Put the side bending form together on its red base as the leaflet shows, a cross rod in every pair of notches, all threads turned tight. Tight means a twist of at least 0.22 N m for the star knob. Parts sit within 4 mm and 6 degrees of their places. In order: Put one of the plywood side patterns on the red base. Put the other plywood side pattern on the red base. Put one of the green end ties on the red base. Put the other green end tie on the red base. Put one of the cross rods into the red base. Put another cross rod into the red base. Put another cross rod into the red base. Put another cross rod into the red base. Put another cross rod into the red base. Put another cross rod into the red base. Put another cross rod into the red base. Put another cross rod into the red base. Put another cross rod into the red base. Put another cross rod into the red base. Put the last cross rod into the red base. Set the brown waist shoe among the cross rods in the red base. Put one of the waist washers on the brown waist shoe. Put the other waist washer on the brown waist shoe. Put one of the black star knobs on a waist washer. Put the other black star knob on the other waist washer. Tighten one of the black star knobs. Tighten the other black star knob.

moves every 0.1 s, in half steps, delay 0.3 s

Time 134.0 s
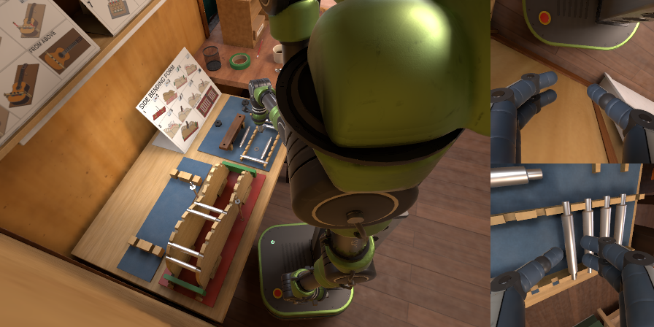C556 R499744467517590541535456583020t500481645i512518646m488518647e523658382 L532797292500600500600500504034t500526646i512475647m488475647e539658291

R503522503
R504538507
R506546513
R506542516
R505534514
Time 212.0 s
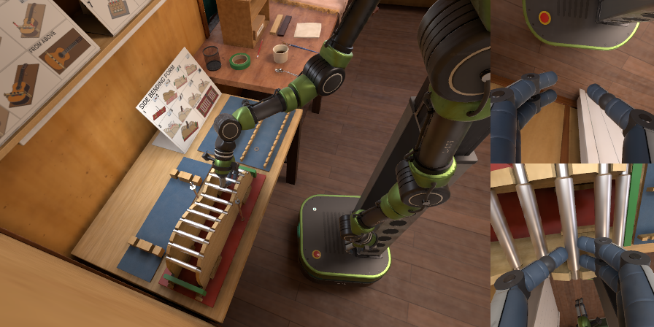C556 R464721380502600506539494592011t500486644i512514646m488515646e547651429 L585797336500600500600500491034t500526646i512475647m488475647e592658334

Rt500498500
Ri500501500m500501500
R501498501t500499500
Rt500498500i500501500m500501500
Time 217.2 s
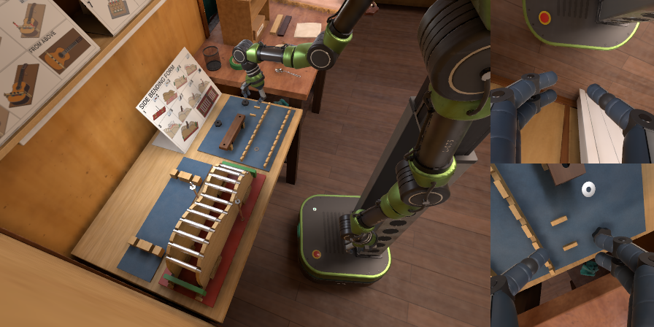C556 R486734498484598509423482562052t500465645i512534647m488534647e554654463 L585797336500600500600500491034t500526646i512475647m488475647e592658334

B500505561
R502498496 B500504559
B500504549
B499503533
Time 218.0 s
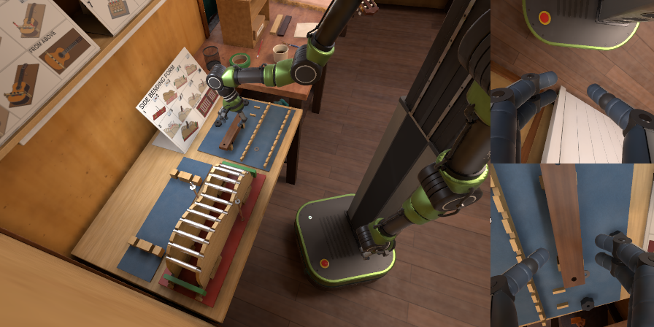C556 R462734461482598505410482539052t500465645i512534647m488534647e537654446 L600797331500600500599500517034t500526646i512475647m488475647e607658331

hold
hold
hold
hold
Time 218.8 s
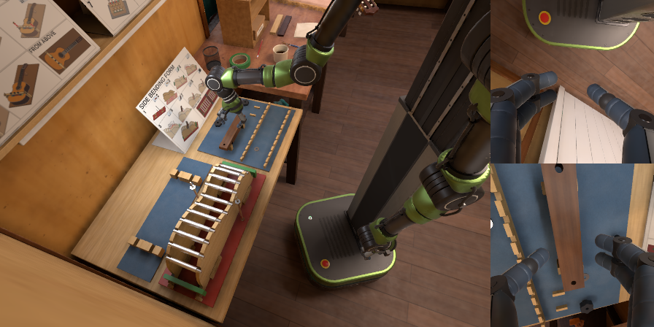C556 R462734461482598505410482539052t500465645i512534647m488534647e537654446 L600797331500600500599500517034t500526646i512475647m488475647e607658331

R499518499495500480500
R497530500494500476500
R497546500495500480500
R499556501
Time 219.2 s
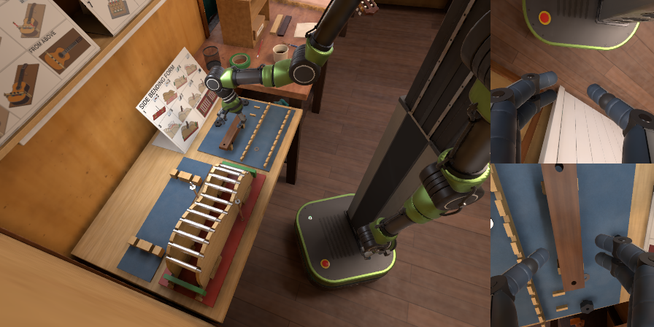C556 R461735461486599504409485539052t500465645i512534647m488534647e533652447 L600797331500600500599500517034t500526646i512475647m488475647e607658331

R501554499
R503544500
hold
R503512500
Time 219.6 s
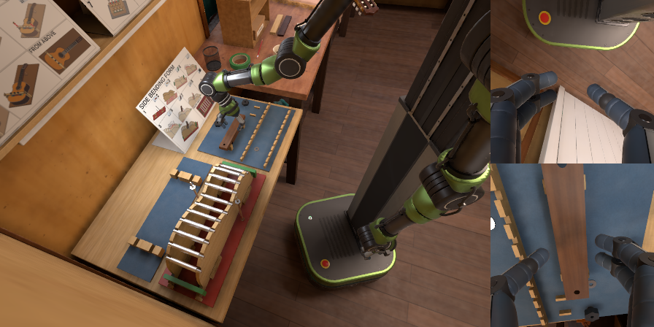C556 R461742462496600502408495540052t500465645i512534647m488534647e521646449 L600797331500600500599500517034t500526646i512475647m488475647e607658331

hold
hold
hold
hold
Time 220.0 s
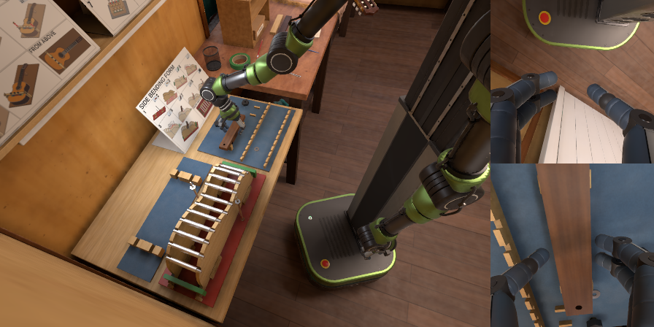C556 R461747462496600502408496540052t500465645i512534647m488534647e518643450 L600797331500600500599500517034t500526646i512475647m488475647e607658331

Rt500508500i500491500m500491500
Rt500503500i500498500m500497500
Rt500513497i500490498m500490498
Rt500505500i500495500m500495500
Rm500495500
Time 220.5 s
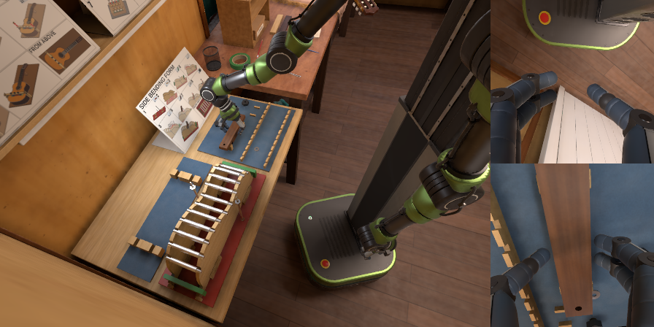C556 R461747462496600502408496540043t500469645i512529647m488529647e518643450 L600797331500600500599500517034t500526646i512475647m488475647e607658331

Rt500503500i500497500m500496500
Rt500515495i500489497m500488497
Rt500525489i500481493m500481493
R503492497t500524491i500482494
R501478499i500481494m500480494
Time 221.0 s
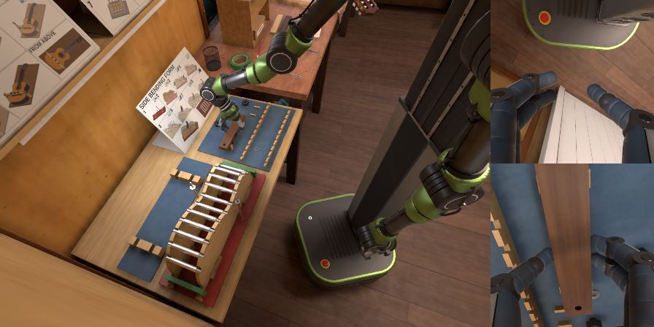C556 R461747462496600502408496540036t500473645i512526647m488526647e518643450 L600797331500600500599500517034t500526646i512475647m488475647e607658331

R500458492500502503500t500521493
R500438479500508506500m500481494
R499428460502518511500
R500432441502526520500
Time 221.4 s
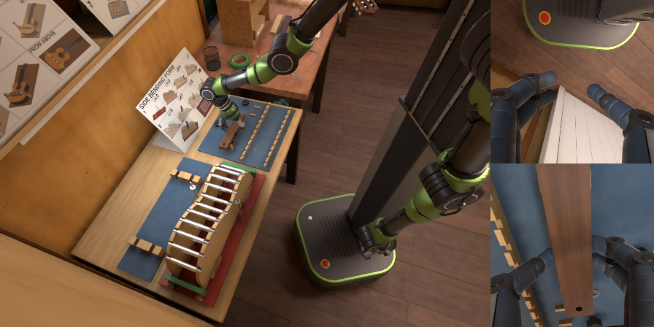C556 R461745461496600502408495540034t500475644i512526646m488526646e520645450 L600797331500600500599500517034t500526646i512475647m488475647e607658331

R500438422500534521500t500521493i500482495
R498440405498542515500
R494438395494548508500
R491438389492550500500
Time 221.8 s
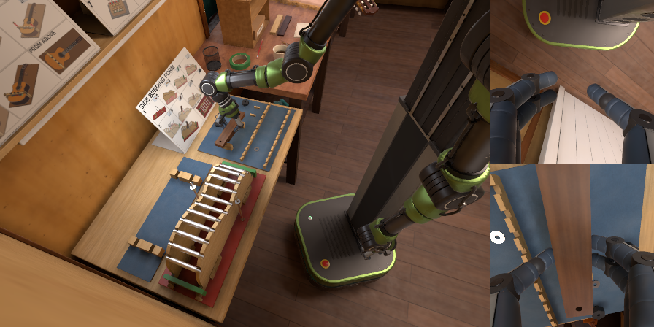C556 R460734454488599504414488550034t500475644i512526646m488526646e533653445 L600797331500600500599500517034t500526646i512475647m488475647e607658331

R491438389492550494500
R490440390492548488500
R490440393494548484500t500520494i500483495m500482495
R488440392494550484500
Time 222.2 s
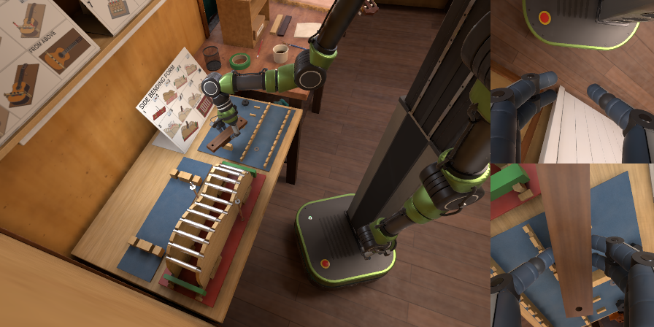C556 R459726439486599505429487569034t500475644i512526646m488526646e539655441 L600797331500600500599500517034t500526646i512475647m488475647e607658331

R490438390496550487500
R491438389496550493500m500483495
R491440386497552497500
R491444386499552499500t500519494i500484495m500484495
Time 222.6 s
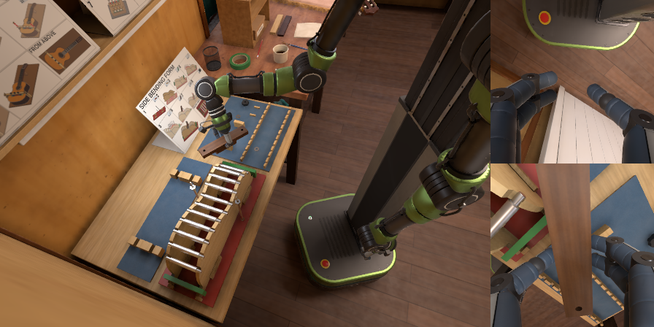C556 R457716420496600505452494587034t500474645i512526646m488526647e537654436 L600797331500600500599500517034t500526646i512475647m488475647e607658331

R493452385499552499500
R493460385497552500500t500518494i500485495
R491468386497552500500
R491476386499552501500
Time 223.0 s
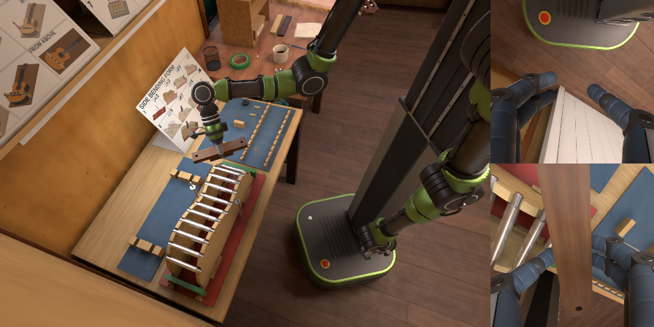C556 R455707402499600505478495597034t500474645i512526646m488526647e537654432 L600797331500600500599500517034t500526646i512475647m488475647e607658331

R491480386499552501500
R491482386499552501500
R491486389499550501500
R493492393499548501500
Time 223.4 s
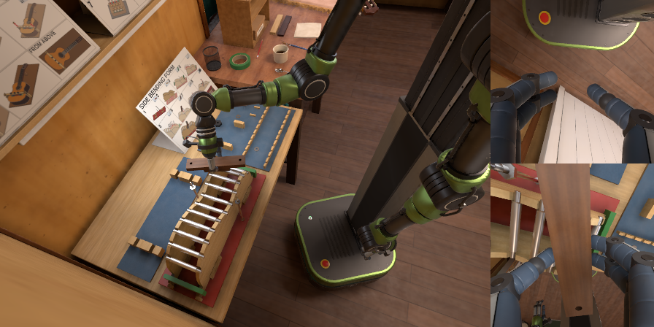C556 R453703384501600505507495600034t500474645i512526646m488526647e536653426 L600797331500600500599500517034t500526646i512475647m488475647e607658331

R494506413499540501500
R497522443499526501500
R500526473
R502520490
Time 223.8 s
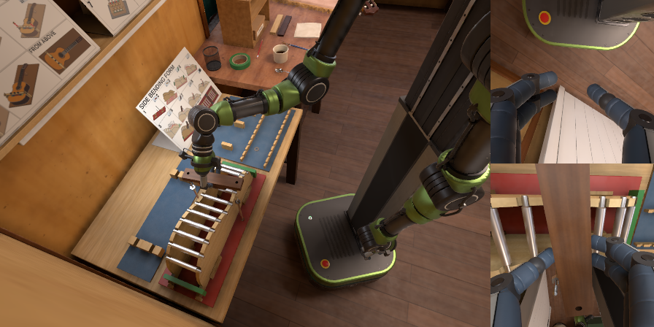C556 R452702367502600505532495594034t500474645i512526646m488526647e534651420 L600797331500600500599500517034t500526646i512475647m488475647e607658331

R501510499
hold
hold
hold
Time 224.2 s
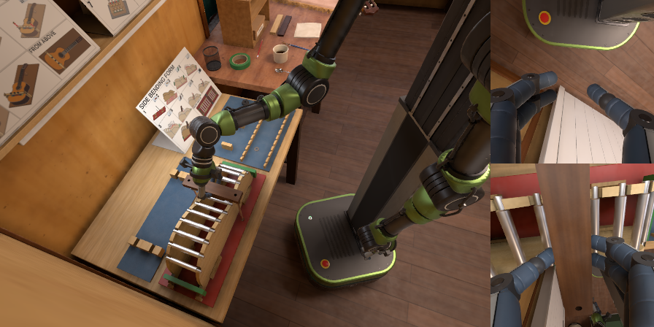C556 R452706363502600504538495592034t500474645i512526646m488526647e533651418 L600797331500600500599500517034t500526646i512475647m488475647e607658331

hold
hold
R503496503
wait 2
R503498503
hold
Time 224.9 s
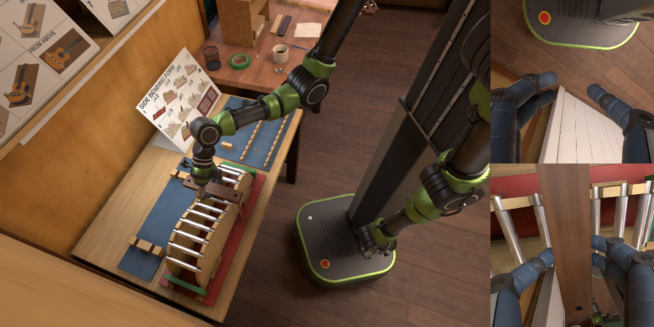C556 R451706364502600504538496593034t500474645i512526646m488526647e533651418 L600797331500600500599500517034t500526646i512475647m488475647e607658331

hold
R501508501
R503516500
R503524500
R503524500
R501522501
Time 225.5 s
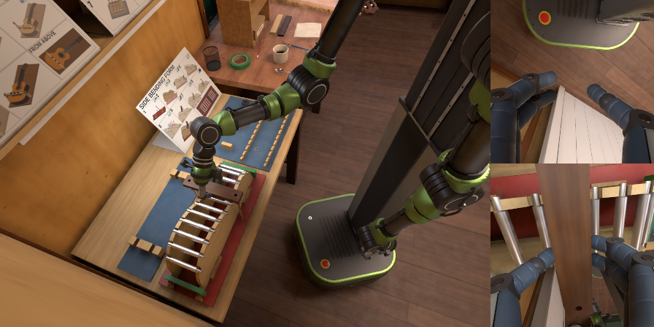C556 R452707364502600504538496593034t500474645i512526646m488526647e534651418 L600797331500600500599500517034t500526646i512475647m488475647e607658331

R501520501
R501520501
R501518501t500514496i500488497m500488497
R501512501t500505499i500496499m500496499
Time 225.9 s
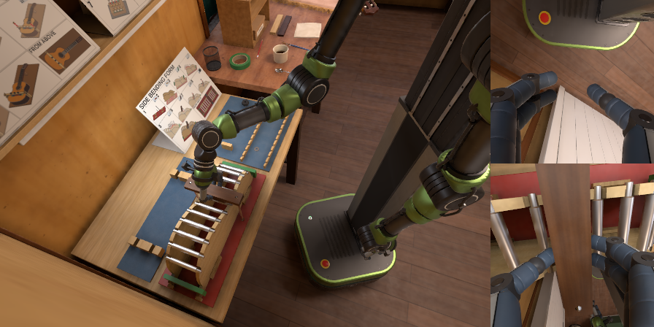C556 R452711364502600504538495593034t500474645i512526646m488526647e533651418 L600797331500600500599500517034t500526646i512475647m488475647e607658331

Rt500499500i500501500m500501500
Rt500498500i500502500m500502500
Rt500497500i500503500m500503500
Rt500496500i500504500m500504500
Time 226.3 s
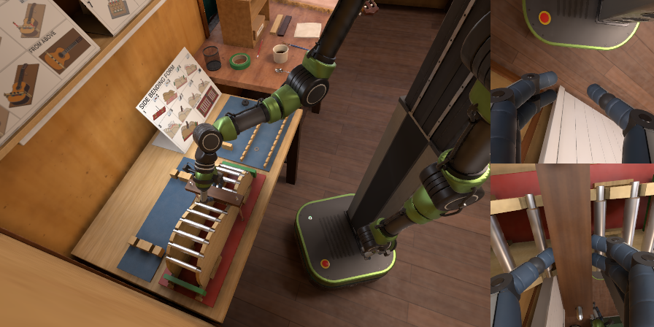C556 R452713364502600504538496593036t500474645i512527646m488527647e533651418 L600797331500600500599500517034t500526646i512475647m488475647e607658331

Rt500494500i500505500m500505500
hold
Rt500497501
hold
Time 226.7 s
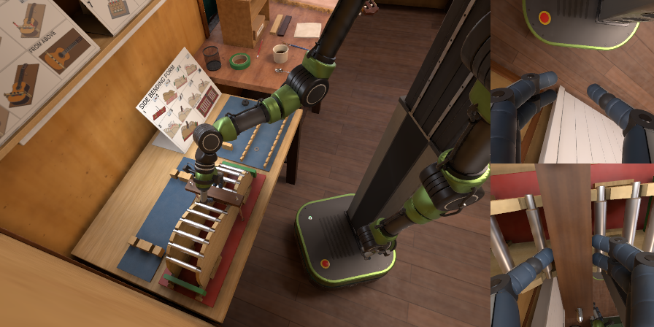C556 R451714364502600504538496593044t500469645i512531646m488531647e533651418 L600797331500600500599500517034t500526646i512475647m488475647e607658331

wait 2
R503488500
R501472499
R501450499
R500436500
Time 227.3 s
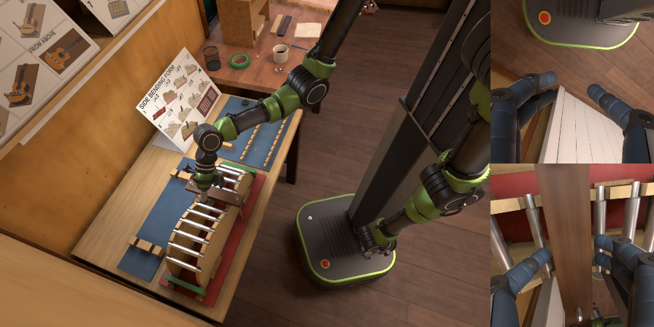C556 R452714364502600504538495593049t500466646i512533646m488533647e533651418 L600797331500600500599500517034t500526646i512475647m488475647e607658331

R501434501
R501446501
R501464501
hold
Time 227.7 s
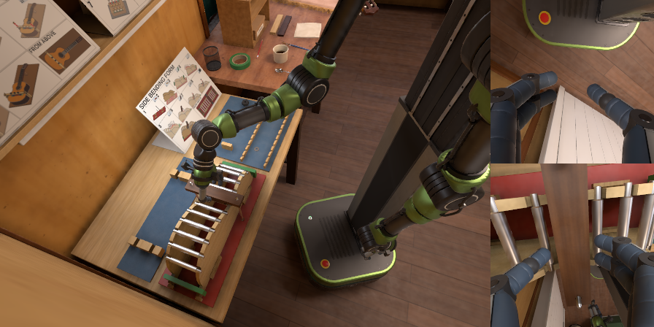C556 R451706363502600504538496593049t500466646i512533646m488533647e533651418 L600797331500600500599500517034t500526646i512475647m488475647e607658331

hold
hold
hold
Rt500499500
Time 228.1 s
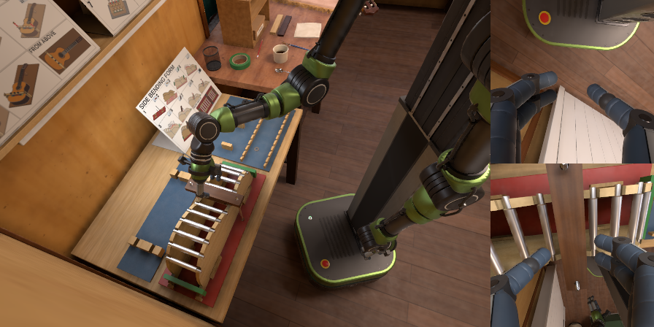C556 R451701363502600504538496593049t500466646i512533646m488533647e533651418 L600797331500600500599500517034t500526646i512475647m488475647e607658331

Rt500494502i500506502m500506502
Rt500480503i500519503m500519503
Rt500468502i500532502m500530502
Rt500467499i500533499m500531499
Rt500478497m500523497
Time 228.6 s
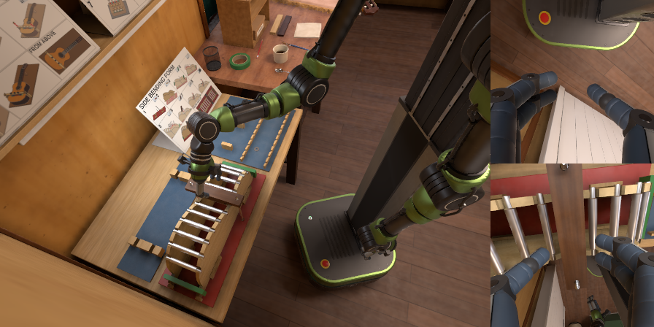C556 R451701363502600504538496593062t500460648i512539648m488539649e533651418 L600797331500600500599500517034t500526646i512475647m488475647e607658331

Rt500487497i500513497m500515497
hold
Rt500497499
R503500503t500504500i500497500m500496500
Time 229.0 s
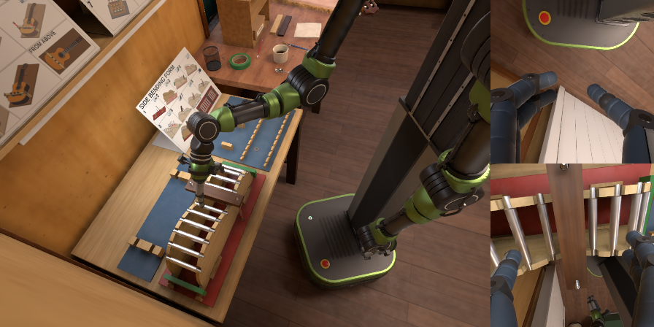C556 R451701363502600504538496593125t500428647i512571648m488570648e533651418 L600797331500600500599500517034t500526646i512475647m488475647e607658331

R505502517500502500500t500512500i500489500m500488500
R507508534500504500500i500489500
R511516569499508501500t500510499i500490499m500490499
R515526600499512501500t500510499i500490499m500490499
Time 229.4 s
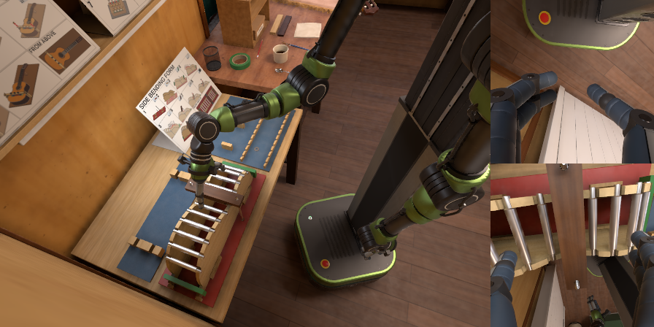C556 R451701364502600504538495592122t500430646i512569647m488569647e533651418 L600797331500600500599500517034t500526646i512475647m488475647e607658331

R518532627499516501500t500511500i500489500m500489500
R520538641499516501500t500511500i500488500m500488500
R520544644499518501500t500512500i500488499m500488499
R518548645500518500500t500511496i500488495m500488495
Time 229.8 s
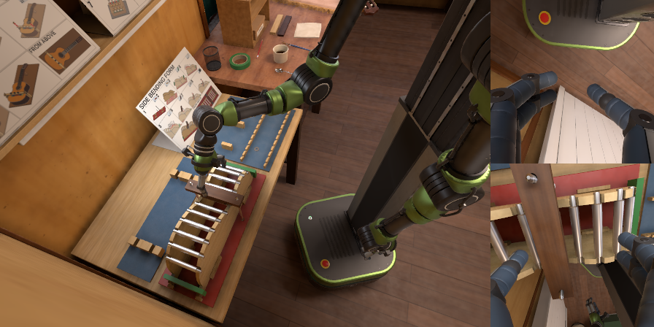C556 R453705377502600503543496590095t500443646i512555647m488555646e539654425 L600797331500600500599500517034t500526646i512475647m488475647e607658331

R520552644500518500500t500511492i500488490m500488490
R521554643500516500500t500513485i500487485m500487485
R521556643500516500500t500512487i500489488m500489488
R521556643500516500500t500511491i500490493m500489493
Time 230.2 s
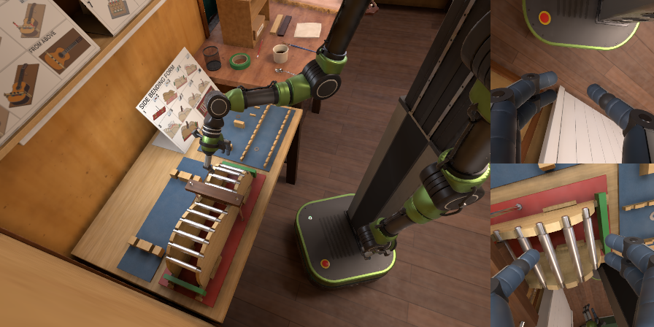C556 R456712400502600502552497586066t500457643i512540642m488540642e548657433 L600797331500600500599500517034t500526646i512475647m488475647e607658331

R520556641500518500500t500502499i500501500m500501500
R520556641501518501500t500505497i500497499m500497499
R520556641500518503500t500504499i500496499m500496499
R521558643501516501500t500508496i500494497m500494497
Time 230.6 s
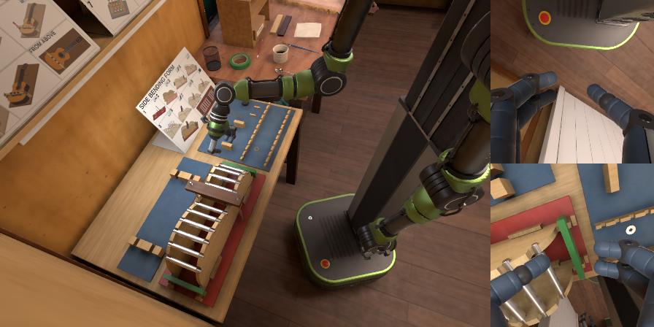C556 R458721422502600501559498581041t500470630i512528631m488528631e554659437 L600797331500600500599500517034t500526646i512475647m488475647e607658331

R521556643501516501500t500512494i500490496m500490496
R520556641501516501500t500502500i500499500m500499500
R520556641500518503500t500505499i500496500m500496500
R520556641501518501500t500495504i500503503m500503503
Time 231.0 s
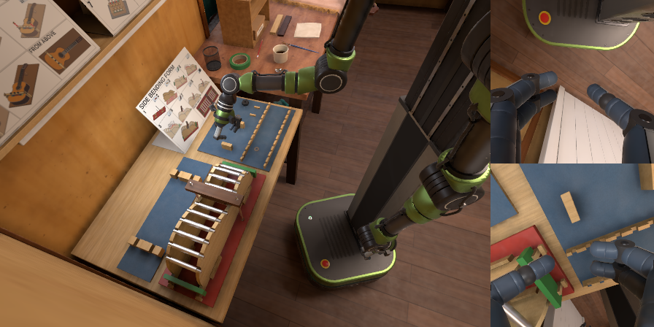C556 R461730445501600501566499575029t500477627i512524629m488524629e555659441 L600797331500600500599500517034t500526646i512475647m488475647e607658331

R520556641500518500500i500502501
R520554641500516500500i500502501m500502501
R519554637500516500500m500501500
R518552630501516501500
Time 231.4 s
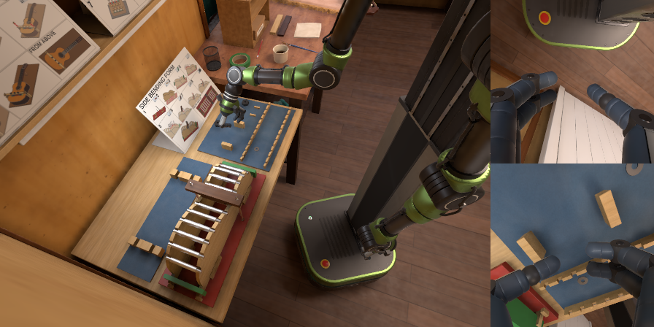C556 R464739467501600500573500568029t500477629i512523630m488523631e552658446 L600797331500600500599500517034t500526646i512475647m488475647e607658331

R516544604501512501500
R513534574501508501500
R509520543
hold
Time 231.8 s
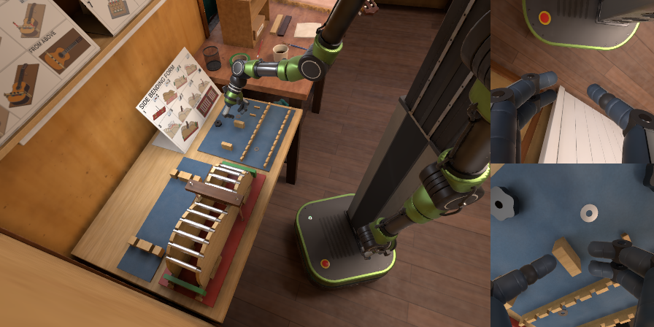C556 R466748488500600499579500562031t500475630i512524630m488524631e544655455 L600797331500600500599500517034t500526646i512475647m488475647e607658331

hold
hold
hold
hold
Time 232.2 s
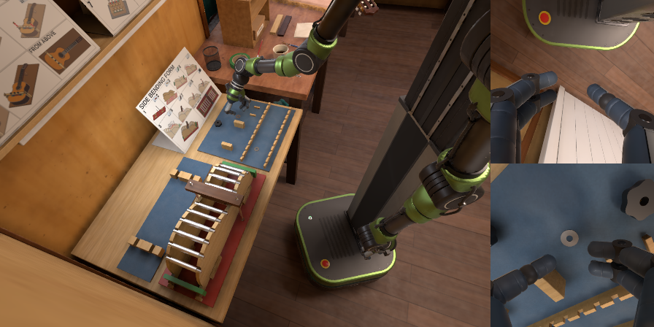C556 R467751493500600499580500560031t500475630i512524630m488524631e542653459 L600797331500600500599500517034t500526646i512475647m488475647e607658331

hold
hold
R500498497500502500500
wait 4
R502508496
